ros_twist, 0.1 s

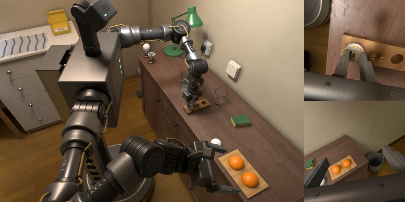R 509 -438 423, 91 4 -42, 4 -100 -1, 110. L 519 151 56, 0 0 -100, 90 43 0, 21. Base. Camera 298 -701 984, -2 69 -72, 100 1 -1

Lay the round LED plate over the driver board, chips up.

right_twist: {linear: {x: 0.000, y: 0.000, z: 0.000}, angular: {x: 0.00, y: 0.00, z: 0.00}}
right_gripper: {position: 0.110}
left_twist: {linear: {x: 0.002, y: 0.001, z: -0.006}, angular: {x: -0.02, y: 0.02, z: -0.02}}
left_gripper: {position: 0.019}
cmd_vel: {linear: {x: 0.000, y: 0.000}, angular: {z: 0.00}}
